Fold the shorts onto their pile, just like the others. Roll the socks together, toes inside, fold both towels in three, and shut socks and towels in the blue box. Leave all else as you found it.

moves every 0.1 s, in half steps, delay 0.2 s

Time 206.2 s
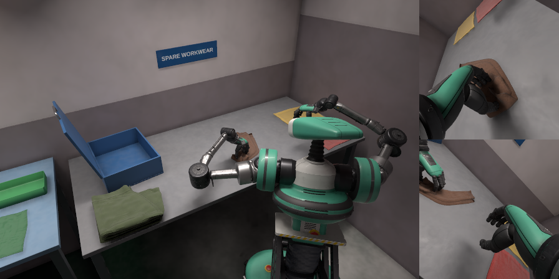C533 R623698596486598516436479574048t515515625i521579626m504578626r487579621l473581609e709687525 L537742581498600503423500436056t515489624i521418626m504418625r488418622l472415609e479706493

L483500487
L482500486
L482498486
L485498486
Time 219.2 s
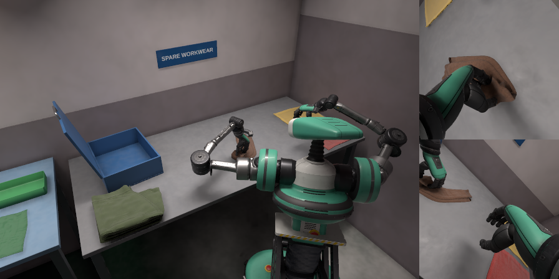C533 R623697596486598516436479574048t515515625i521579626m504578626r487579621l473581609e709687525 L536738581473595482427468440049t515486624i521422625m504424625r487425622l472419609e480701512

L508498504511500487500t500499500
L509498506511500487500
L507500507512500486500
L507500507512500486500
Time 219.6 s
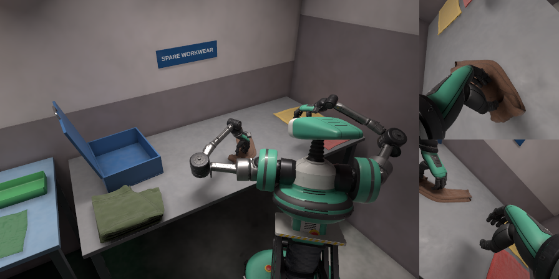C533 R623697596486598516436479574048t515515625i521579626m504578626r487579621l473581609e709687525 L538738582482598490425479438051t515486624i521420625m504420625r488420622l472418609e479701507

L509500506511500485500
L510500507510500486500
L510502507511500487500e500510486
L510500507511500487500
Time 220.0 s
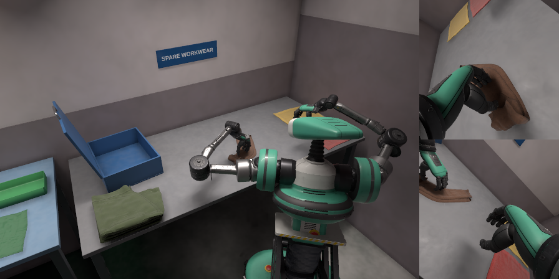C533 R623697596486598516436479574048t515515625i521579626m504578626r487579621l473581609e709687525 L540738584492600497423492436051t515486624i521420625m504420625r488420622l472418609e479702503

L505486504509500489500
L500470500509500491500
L495464496505500494500
L490468493504500495500
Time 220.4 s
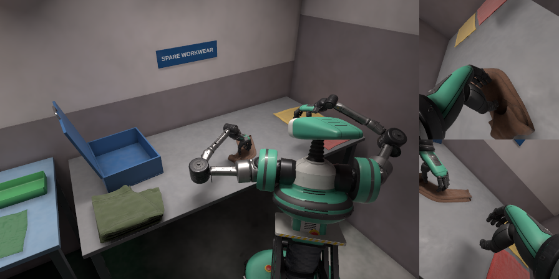C533 R623697596486598516436479574048t515515625i521579626m504578626r487579621l473581609e709687525 L541736585499600504423502436051t515486624i521420625m504420625r488420622l472418609e479704500

L481472484504500495500
L476476480
L481486484
hold
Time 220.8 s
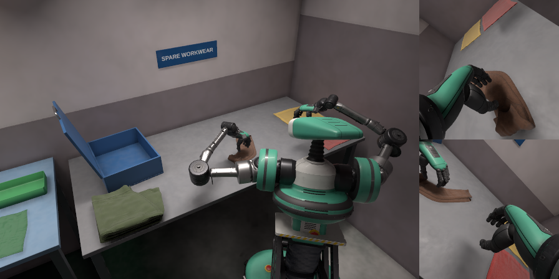C533 R623698596486598516436479574048t515515625i521579626m504578626r487579621l473581609e709687525 L538730583502600507423506436051t515486624i521420625m504420625r488420622l472418609e479704495

L499500498500500500500
hold
hold
hold
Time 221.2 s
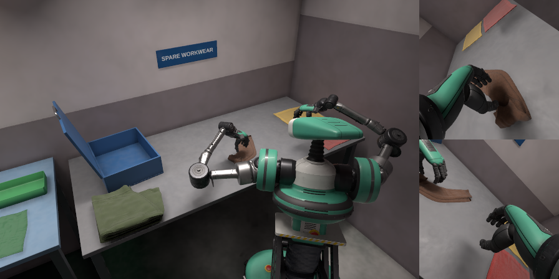C533 R623698596486598516436479574048t515515625i521579626m504578626r487579621l473581609e709687525 L537729582503600507423507436051t515486624i521420625m504420625r488420622l472418609e479705493

L491498491500500497500t500495500i500505500m500505500r500505500l500506500
L477500482
L463500470502498496500t500495500i500505500m500505500r500505500l500506500
L456502463504498495500t500496500i500505500m500505500r500504500e511522436
L458504461505500494500t500498500i500502500m500501500e515526438
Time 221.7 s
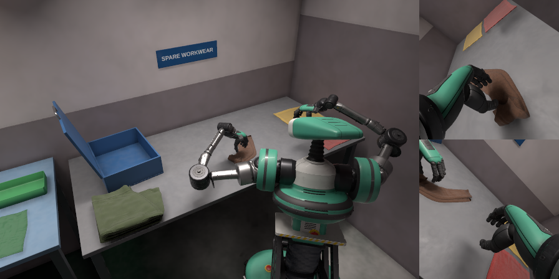C533 R623698596486598516436479574048t515515625i521579626m504578626r487579621l473581609e709687525 L534730580504600507423508436042t515482624i521425625m504425625r488425622l472424609e480706488

L462508468505500494500t501489498i500506499m500503499e515524442
L470516475505500494500t500499500i500501500m500501500e516520450
L478528479504500492500t500493498i500505499m500504499e516518457
L486540488506500491500t499504501i500498500m500500501e516520464
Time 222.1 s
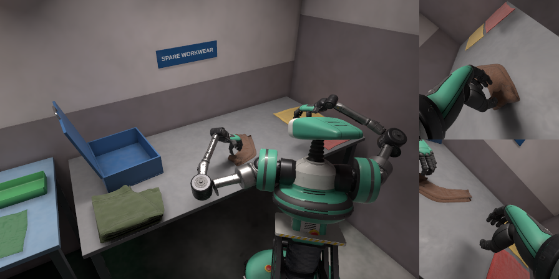C533 R623697596486598516436479574048t515515625i521579626m504578626r487579621l473581609e709687525 L527731573508599512424514436031t515475624i521430625m504428625r488428622l472426609e483711475

L493548493505500494500t500503501m500499500
L498544497i500497501
L499530498502500499500
L500516500
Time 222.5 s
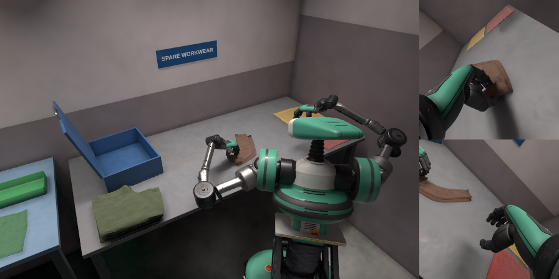C533 R623698596486598516436479574048t515515625i521579626m504578626r487579621l473581609e709687525 L524740571513598515425520437034t515477624i521429625m504429625r488428622l472426609e486714469

hold
L500500500
hold
hold
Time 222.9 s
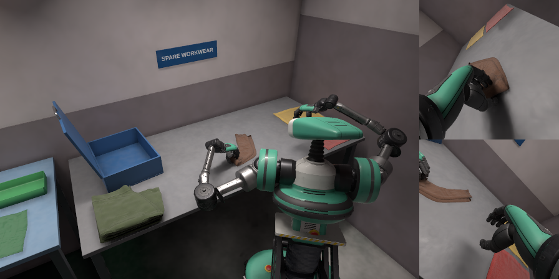C533 R623697596486598516436479574048t515515625i521579626m504578626r487579621l473581609e709687525 L524742571514598516425521437034t515477624i521428626m504428625r488428622l472426609e486714469

hold
L500500500
L500502500
hold
L500502500
L500502500
L500504500
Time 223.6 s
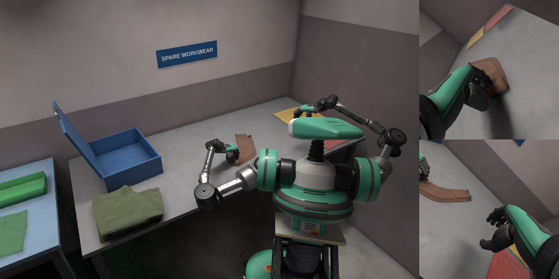C533 R623697596486598516436479574048t515515625i521579626m504578626r487579621l473581609e709687525 L524742571514598516425521437034t515477624i521428626m504428625r488428622l472426609e486714469

hold
L500504500
hold
L500502500
Lt500501500
hold
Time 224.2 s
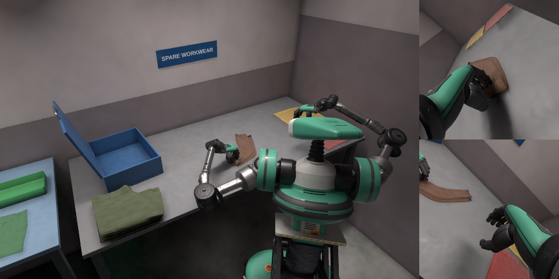C533 R623697596486598516436479574048t515515625i521579626m504578626r487579621l473581609e709687525 L524743571514598516425520437034t515477624i521428626m504428625r488428622l472426609e486714469

hold
L503502500t500496500i500506500m500504500r499505500l500505500
L504502502
L505502504t500496500i500506500m500504500r500505500l500505500
L505502504t500496500i500507499m500504500r500505500l500505500
L505502504t500496500m500504500r500505500l500505500
L505502504502500499500t500496500i500506500m500504500r500505500l500505500
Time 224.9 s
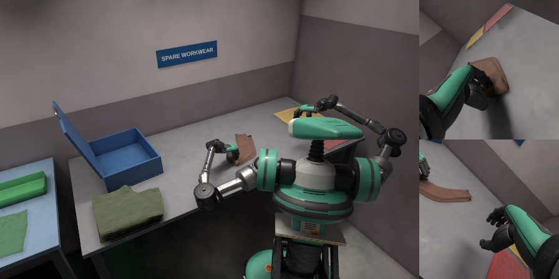C533 R623697596486598516436479574048t515515625i521579626m504578626r487579621l473581609e709687525 L525743571514598516425521437025t515474624i521434626m504433625r487433622l472431609e485714469

L505500504t500496500m500504500r500505500l500505500
L505502504t500496500i500505500m500504500r500505500l500505500
L503502505t500496500i500506500m500504501r500506500l500505500
L503502505t500495500i500506500m500504501r500506500l500505500
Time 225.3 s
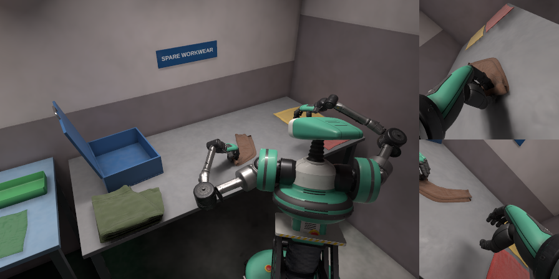C533 R623697596486598516436479574048t515515625i521579626m504578626r487579621l473581609e709687525 L526743572514598516425521437014t515468624i521441626m504439625r487441622l472439609e485713470

L504502502t500495500i500506500m500505500r500506500l500505500
L504502502t500494500i500507499m500505500r500506500l500505500
L502502503t500493499i500508498m500506499r500506499l501505500
Lt500492499m500506500r500506499l501505500
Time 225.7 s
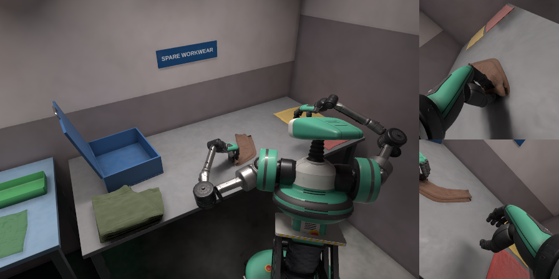C533 R623697596486598516436479574048t515515625i521579626m504578626r487579621l473581609e709687525 L527743573514598517425522437006t515466625i521447626m504444626r487448622l472445609e485713471

Lt500496499i500503499m500506500l500505500
L500502500m500506499l500503500
Lt501482494i499509496m500504497
Lt502470489i498516494m501507496
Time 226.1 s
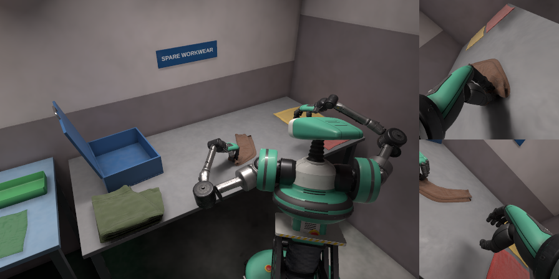C533 R623697596486598516436479574048t515515625i521579626m504578626r487579621l473581609e709687525 L527743573514598517425522437004t515467626i522448626m504447627r487453622l472450609e485713471

Lt504461482i497521491m501509495
L499502498
hold
Lm501510495
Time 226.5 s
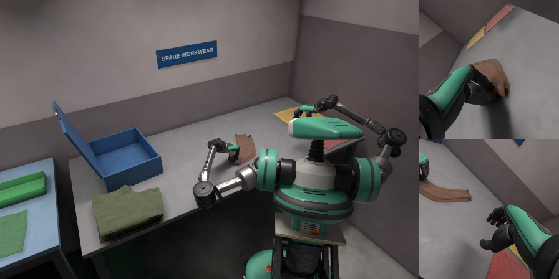C533 R623697596486598516436479574048t515515625i521579626m504578626r487579621l473581609e709687525 L527743573514598517425521437002t516465626i522449626m504447626r487453621l472451609e485713471

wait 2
L500496500497500502500
L501492502496502505500
L502486503493502507500
L503482505493500510500
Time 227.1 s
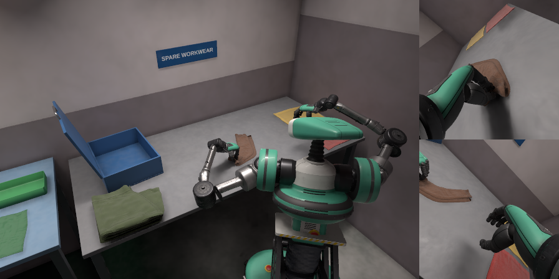C533 R623697596486598516436479574048t515515625i521579626m504578626r487579621l473581609e709687525 L527742573513598515425519437001t516465626i522449626m504448626r487453621l472451609e484712472

L505482507489500513500
L506482505489500513500
L507484507488500514500
L509486509489500515500
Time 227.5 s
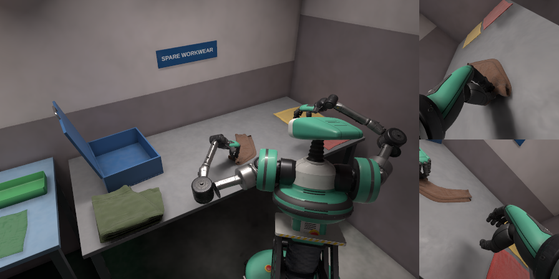C533 R623697596486598516436479574048t515515625i521579626m504578626r487579621l473581609e709687525 L528739574506599509424511436001t516465626i522449626m504448626r487453621l472451609e482709478

L510488507489500515500
L510490507489500513500
L511490509489500513500
L513492511490500514500t503461482i497521490m501510495
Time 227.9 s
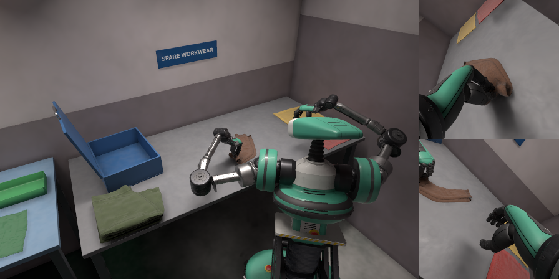C533 R623697596486598516436479574048t515515625i521579626m504578626r487579621l473581609e709687525 L529736575495600500423496436001t516465626i522449626m504448626r487453621l472451609e480705487

L514494510489500515500
L513496508488500514500
L511496509489500513500
L511496509489500513500
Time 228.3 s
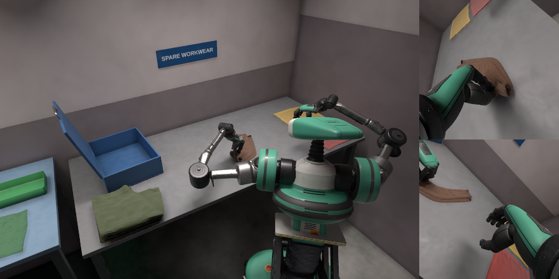C533 R623697596486598516436479574048t515515625i521579626m504578626r487579621l473581609e709687525 L531735577485599492424484437001t516464626i521448626m505448626r487453621l472451609e479703496

L513496511489500515500
L513498511489500515500
L513500511489500513500
L513500508491500511500
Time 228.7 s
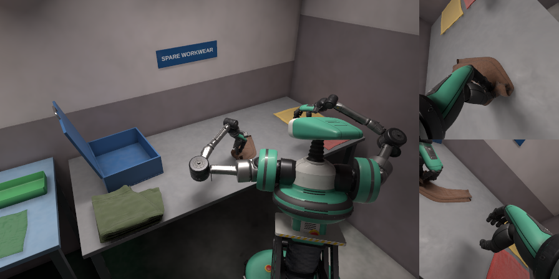C533 R623697596486598516436479574048t515515625i521579626m504578626r487579621l473581609e709687525 L533735579476596484426471439001t516464626i521449626m505448626r487453621l472451609e479701507

L510500507493500510500
L508500504495500506500
L504500502
L501498502498500501500
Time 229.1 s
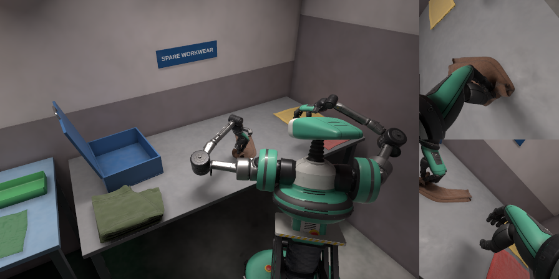C533 R623697596486598516436479574048t515515625i521579626m504578626r487579621l473581609e709687525 L535735580470593479429464440001t516464626i521449626m505448626r487453621l472451609e481701514

L500498500
hold
hold
L503500500498500501500
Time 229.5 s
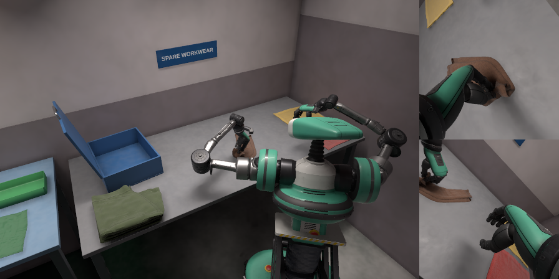C533 R623697596486598516436479574048t515515625i521579626m504578626r487579621l473581609e709687525 L535735580469593478429462441001t516464626i521449626m505448626r487453621l472451609e481701515

L505500504496500505500
L509502506493498507500
L511502509493498510500
L514504510491498511500
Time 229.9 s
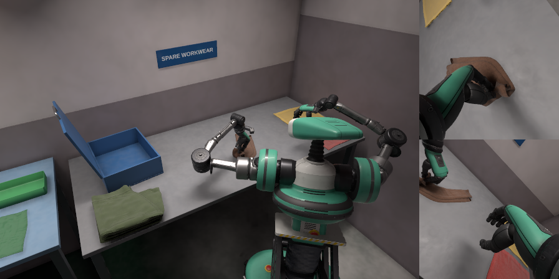C533 R623697596486598516436479574048t515515625i521579626m504578626r487579621l473581609e709687525 L536735581467591476430459441001t516464626i521449626m505448626r487453621l472451609e482700518

L517504513491496511500
L519506513489496513500
L519508516489498513500
L519512516489498513500
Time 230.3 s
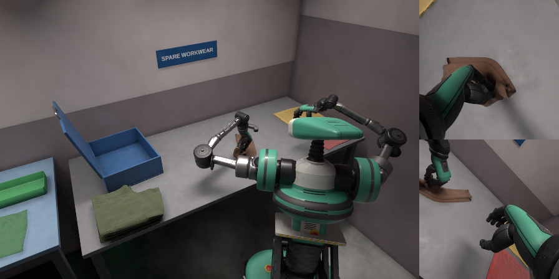C533 R623697596486598516436479574048t515515625i521579626m504578626r487579621l473581609e709687525 L539736583459586468436448443001t516464626i521449626m505448626r487453621l472451609e485700527

L520514518491496511500
L520516518491496511500
L519518516493496510500
L515516514493496507500
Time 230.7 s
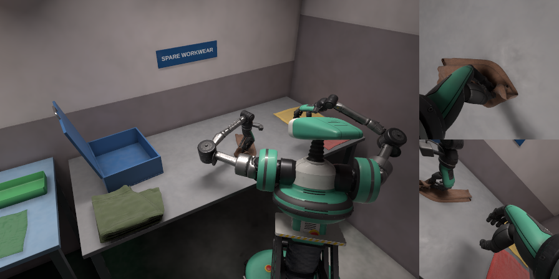C533 R623697596486598516436479574048t515515625i521579626m504578626r487579621l473581609e709687525 L542738586454580462441440445001t516464626i521449626m505448626r487453621l472451609e490701537

L510512510495498506500
L506506505
hold
L500500500
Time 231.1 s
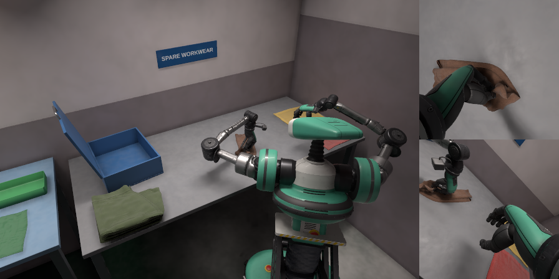C533 R623697596486598516436479574048t515515625i521579626m504578626r487579621l473581609e709687525 L545741589451577458445436447001t516464626i521449626m505448626r487453621l472451609e493702542

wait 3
L500498500502500499500
L503496500502500496500t502470487i499515494m499504497r500495501l499496501
L504496502502498496500t500492496i500497499m499492499r500489501l498486501
L504498502503498498500t499512499i499484501m499482500r498475502l499480501
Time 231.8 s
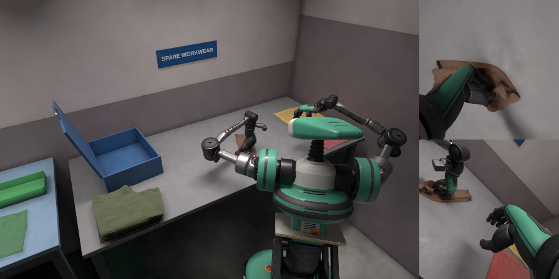C533 R623697596486598516436479574048t515515625i521579626m504578626r487579621l473581609e709687525 L545741589452578459444437446001t516465626i523449626m505448626r487452622l472450609e493702541

L501498502503500498500t499516499i497481500m500484500r500483500l501480499
L501498502504500495500t499518500i498480499m500487500r501491499
L501498502t500508500i499491499m500493500r502495499l501494499
L504498502503500498500t500501500m500495500
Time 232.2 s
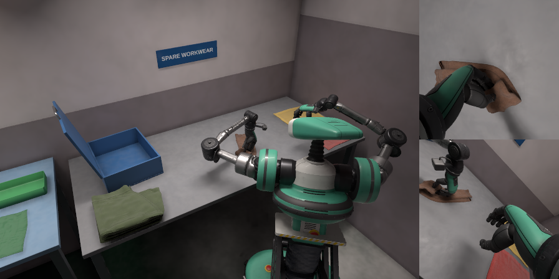C533 R623697596486598516436479574048t515515625i521579626m504578626r487579621l473581609e709687525 L545740589454580460443439445032t515478625i522431626m504430625r487432622l472428609e492701541

L505496504505500497500m500496500
L506494505505498494500i499498500
L507490507509498491500
L509488509510498490500i500499500
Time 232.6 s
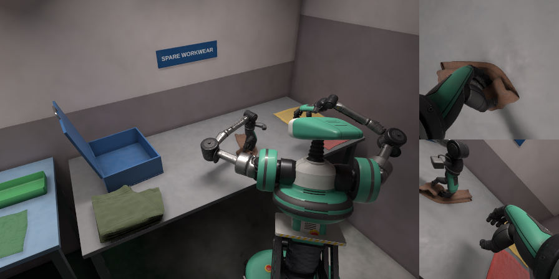C533 R623698596486598516436479574048t515515625i521579626m504578626r487579621l473581609e709687525 L546740590457582462441443443037t515479625i521428625m504426625r488428622l472426609e492701540

L507484507513498488500i501501500m500502500
L503482505512498486500
L500478500512496486500i500501500
L498476497513494488500
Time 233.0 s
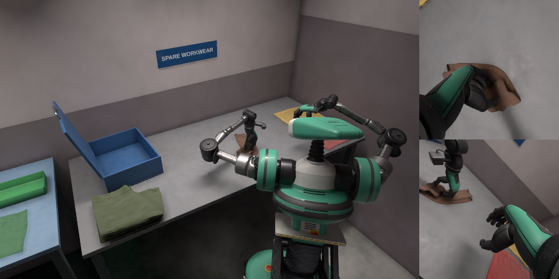C533 R623697596486598516436479574048t515515625i521579626m504578626r487579621l473581609e709687525 L548737592464588469438453437037t515479625i521427625m504426625r488428622l472426609e490701537

L498476497515494487500
L495476496515494487500
L495476496514496485500
L494478495512496486500
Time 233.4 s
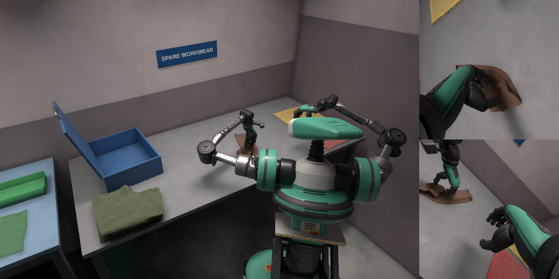C533 R623697596486598516436479574048t515515625i521579626m504578626r487579621l473581609e709687525 L548733592472593476437463432037t515479625i521428625m504427625r488428622l472426609e486700531

L494482495513494488500
L494486495513492488500
L493488493513492488500
L490488490513494488500
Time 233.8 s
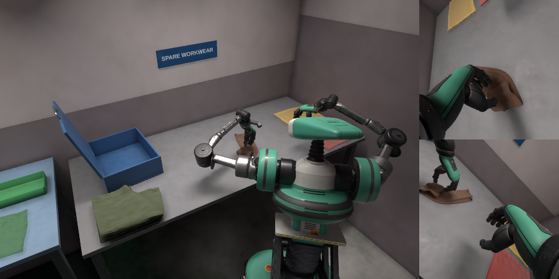C533 R623697596486598516436479574048t515515625i521579626m504578626r487579621l473581609e709687525 L547729591483597485437478425036t515479625i521428625m504427625r488428622l472426609e483700523

L486488488515492490500
L485490486515492490500
L488492487513492491500
L488494487510494490500e490510455
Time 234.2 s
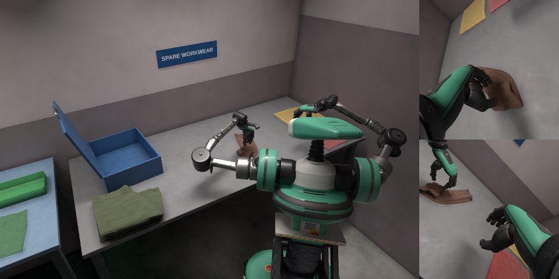C533 R623697596486598516436479574048t515515625i521579626m504578626r487579621l473581609e709687525 L546727590490599493440489421036t515479625i521428625m504427625r488428622l472426609e480700513

L489496488509496491500e494510460
L491496491508496494500
hold
L499498498502500499500
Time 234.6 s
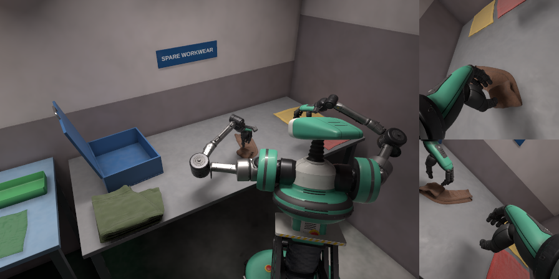C533 R623697596486598516436479574048t515515625i521579626m504578626r487579621l473581609e709687525 L543726587497600501443499418036t515479625i521428625m504427625r488428622l472426609e479701505

hold
hold
hold
L495500496502502499500
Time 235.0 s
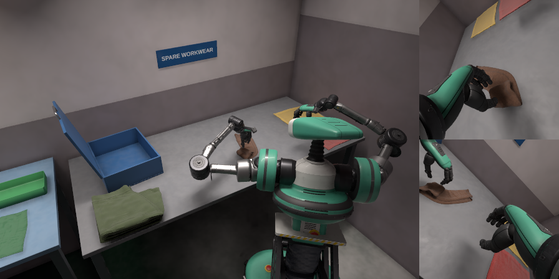C533 R623698596486598516436479574048t515515625i521579626m504578626r487579621l473581609e709687525 L543726587497600502443500418036t515479625i521428625m504427625r488428622l472426609e479701504

L491502494503506498500
L486502490505510497500
L483504490505512494500
L482508488507514493500
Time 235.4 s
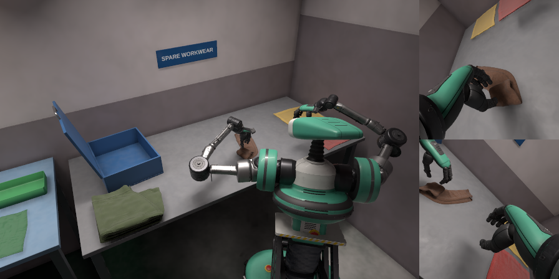C533 R623697596486598516436479574048t515515625i521579626m504578626r487579621l473581609e709687525 L541726586499600504439503421036t515479625i521428625m504427625r488428622l472426609e479702501

L482510488507516493500
L483514487510516493500
L485518489510516493500
L486528488509512491500
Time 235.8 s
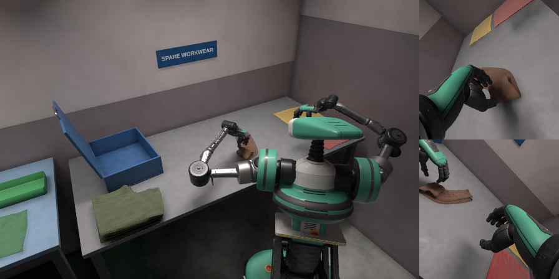C533 R623697596486598516436479574048t515515625i521579626m504578626r487579621l473581609e709687525 L538729584505599510431511428036t515479625i521428625m504427625r488428622l472426609e479703493

L487538489509508491500
L493546493507504493500
L497546495505502494500
L500540497
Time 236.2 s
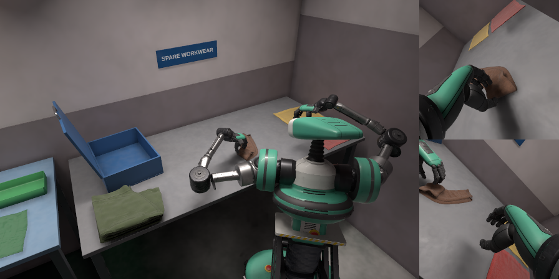C533 R623697596486598516436479574048t515515625i521579626m504578626r487579621l473581609e709687525 L536736583511598515428518433036t515479625i521428625m504427625r488428622l472426609e480705485

L499530498
L500516500502500499500
hold
hold
